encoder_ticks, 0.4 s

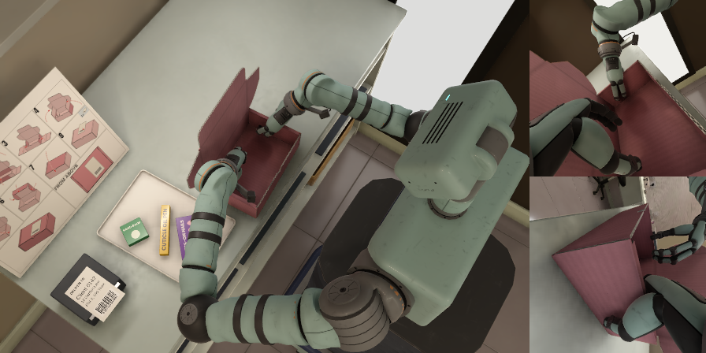R joints 16 18 -13 102 67 -80 -52, 483 -137 847, 51 -3 -86, 9 100 1, 4, tips 13 30 103, 21 45 104, 4 49 105. L joints 53 42 -58 102 85 -61 10, 449 32 906, 0 -6 -100, -36 93 -5, 50, tips 13 -8 105, 18 -70 105, 3 -71 105. Torso joints 297. Base. Camera 101 462 2162, 21 -33 -92, -82 -57 2
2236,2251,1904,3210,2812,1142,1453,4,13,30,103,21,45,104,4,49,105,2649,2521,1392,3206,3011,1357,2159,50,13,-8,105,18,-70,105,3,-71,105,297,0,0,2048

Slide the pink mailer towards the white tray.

2232,2242,1904,3214,2783,1148,1475,8,13,29,103,22,48,104,4,51,105,2616,2687,1439,3355,2953,1328,2394,74,13,4,105,18,-83,105,3,-82,105,297,0,0,2048
